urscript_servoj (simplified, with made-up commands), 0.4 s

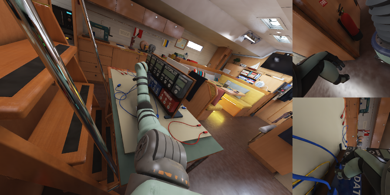R joints 34 65 58 62 16 -97 8, 306 -864 907, -53 -37 -76, 56 -83 2, 2, tips 13 31 104, 13 54 105, 6 38 53. L joints -26 29 -18 80 7 8 9, 134 340 369, 0 0 -100, -98 17 0, 22, tips 12 -22 104, 18 -57 105, 4 -57 105. Torso joints 112. Base. Head -75 27. Camera 183 -90 1233, 7 -86 -51, -92 -26 30
right: servoj([0.5916, 1.1365, 1.0108, 1.0820, 0.2836, -1.6962, 0.1469])
right: rq_move(247)
right: set_thumb([0.013, 0.031, 0.104])
right: set_index([0.013, 0.054, 0.105])
right: set_middle([0.006, 0.038, 0.053])
left: servoj([-0.4489, 0.5147, -0.3124, 1.3985, 0.1248, 0.1433, 0.1599])
left: rq_move(184)
left: set_thumb([0.012, -0.022, 0.104])
left: set_index([0.018, -0.057, 0.105])
left: set_middle([0.004, -0.057, 0.105])
set_torso([0.112])
set_base([0.000, 0.000, 0.0000])
set_head([-1.3099, 0.4791])

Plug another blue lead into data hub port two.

right: servoj([0.5705, 1.1467, 1.0400, 1.0835, 0.3378, -1.6938, 0.0671])
right: rq_move(255)
right: set_thumb([0.014, 0.044, 0.099])
right: set_index([0.015, 0.040, 0.100])
right: set_middle([0.006, 0.037, 0.053])
left: rq_move(183)
left: set_index([0.018, -0.058, 0.105])
set_base([0.000, 0.000, -0.0004])
